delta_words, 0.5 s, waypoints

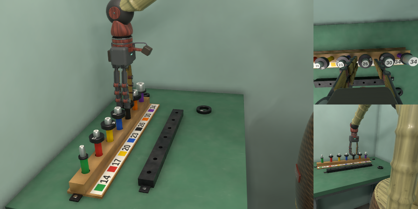R -111 359 882, 0 100 0, 26 0 97, 56. Camera 1268, -1 40 92, 100 3 0

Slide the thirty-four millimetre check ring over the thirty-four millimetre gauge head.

R right 92 up 11 away 38 tipaway 0 open 16
